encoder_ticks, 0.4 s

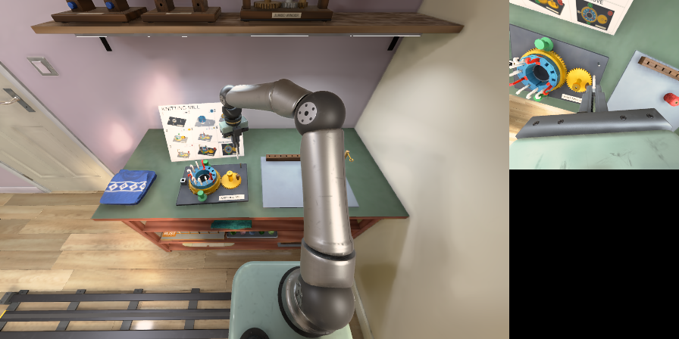R joints 2 44 42 77 -30 70 16, 595 236 205, 0 -1 -100, 45 -89 0, 4. Torso joints 517. Base. Head 0 50. Camera 10 150 725, 64 0 -77, 0 -100 0
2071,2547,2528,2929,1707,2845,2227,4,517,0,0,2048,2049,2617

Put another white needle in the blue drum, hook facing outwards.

1931,2556,2450,2861,1763,2862,2593,0,517,0,0,2048,2049,2617
